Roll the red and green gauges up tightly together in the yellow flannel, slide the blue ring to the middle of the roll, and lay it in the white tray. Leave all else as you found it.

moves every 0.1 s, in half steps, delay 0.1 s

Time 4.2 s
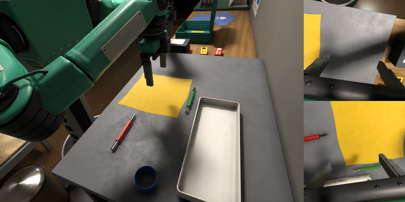C540 R498572367499600500540501592110e434547305 L511573450501600500540500592110e499556534

L496498499
hold
hold
R489500494500510500500e491488491 L501500480500510500500e511490483
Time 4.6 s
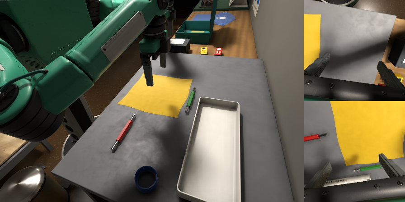C540 R498572366499600500540501592110e434547304 L511573450501600500540500592110e499556534

R480502487500522500496e481474477 L504500458500522500496e519478468
R475504478500532500500e472462470 L507500442500532500500e525468457
R469504475500538500497e467456467 L508502430500538500500e527462452
R463506474500544500500e463454462 L510504421500544500500e530452438
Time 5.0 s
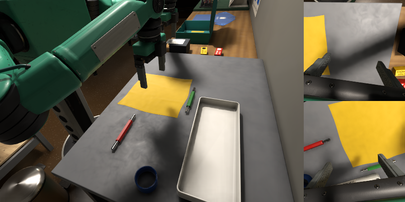C540 R493573362499600499560501580104e428539298 L513574438500600500560500580106e504549525

R460506472500548500497e459468464 L511504411498550500495e529440429
R460506468502552500500e458490467 L514504405498552500500e526440423
R459508465502552500497 L514504405498552500497e521462412
R458508467500552500500 L514504405498554500500e518486408
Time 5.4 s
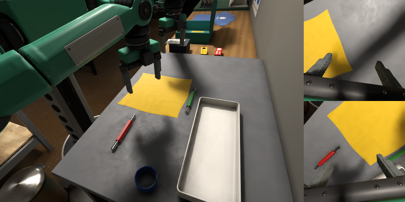C540 R486575356499600500583501556098e421535292 L517576421500600500583500556098e509539514

R458508469500554500497 L515504403498554500497e512496407
R458508467500554500500 L515506403498554500500
R460504468500554500497 L513504403498554498497
R458508469500552500500 L512506407498554498500
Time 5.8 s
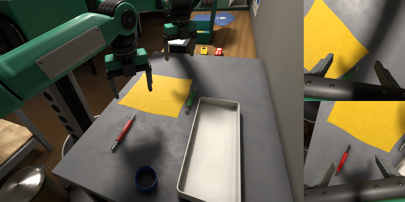C540 R478577348500600500598500518092e411536286 L521577399499600500598500517092e512537493

R460506470500552500500 L514504409498552500500
R464506472498548500500 L512504417498548500500
R469504477498540500496 L511504425498542500496
R474504482500534500500 L509504439498534500500e485490435
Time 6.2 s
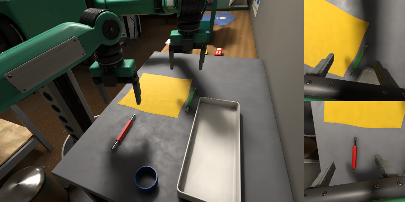C540 R470579341500600500598500480088e401537281 L524579380500600500598500479088e511537473

R480502487500528500500 L507504455498528500500e487490450
R487500494e492504499 L504500476498516500500e490500470
R496498501500504500500e498494500 L501498494
hold
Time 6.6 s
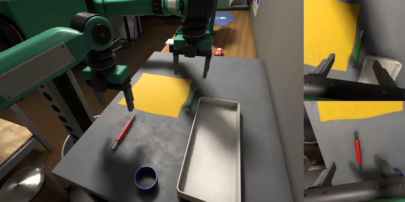C540 R466580338500600500593500464088e395538279 L526579371500600500593501463088e509535462

R500498502
hold
hold
R499496504 L497496504
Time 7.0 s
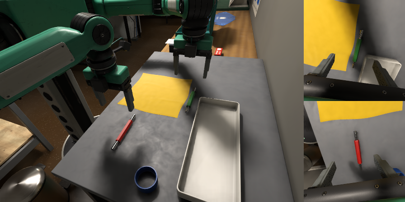C540 R466580338500600500593500464088e395537279 L526580371500600500593500463088e509535462

L497496506
R497496504
hold
hold
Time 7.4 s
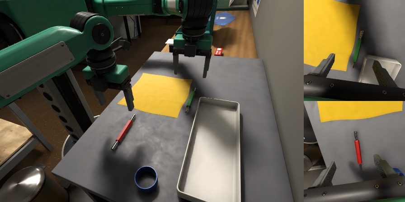C540 R466579338500600500593500464088e395537279 L526579371500600500593500463088e509535462

hold
R501516496500500500480 L501518496500502500478
R501536490500502500460 L503540490500502500460
R502554484500504500465 L504558486500502500460
R502562484500504500477 L506566487500502498468
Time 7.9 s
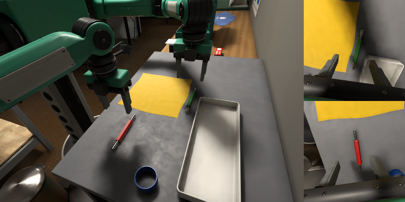C540 R467583337500600500593500463058e394539279 L526584370499600500593501462060e509537461

R504562488 L503570490
R503558494 L503564494
R500550500 L500554498498500500500
R500538502 L500542502
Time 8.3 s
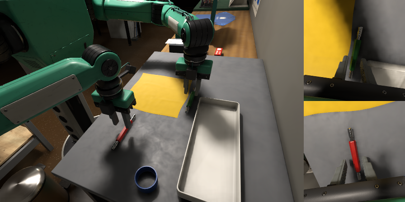C540 R467598334500600500592500462035e392545279 L527599367500600501592500461028e507545458

R498524502 L500526502e498508498
R498514502e506504503 L500514502
R498510502 L498508502
R500506502500502500500 L497510504
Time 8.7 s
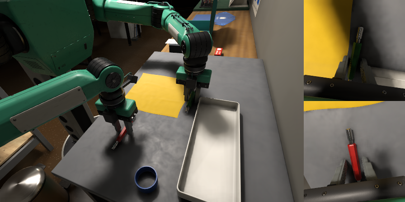C540 R467604334500600500592500462035e391548279 L528606367500600500592500461028e507548458

R500504502
hold
hold
R500498502500500500487 L500502502500500500494
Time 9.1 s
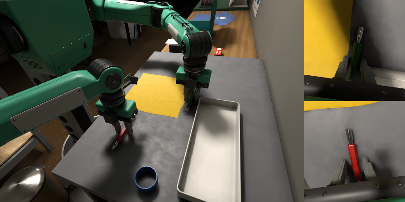C540 R467605334500600500592500461035e391547279 L527606367500600500592500461028e507548458

R500492502500500500465 L498494502500500500472
L500492502
hold
R497494504 L497494504
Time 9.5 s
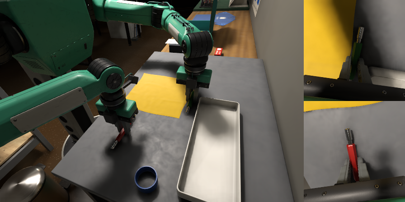C540 R467604334499600500592501461016e391547279 L528605367500600500592500461016e507548458

hold
hold
hold
R500474502 L500476502
R499448504 L497452504
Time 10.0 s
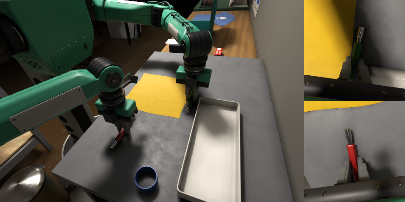C540 R467604334500600500592500461016e391547279 L527605367500600500592500461016e507547458

R496430514 L493434509
R494426527 L484428514
R490444551 L459436530
R487470571 L434452547500502500500
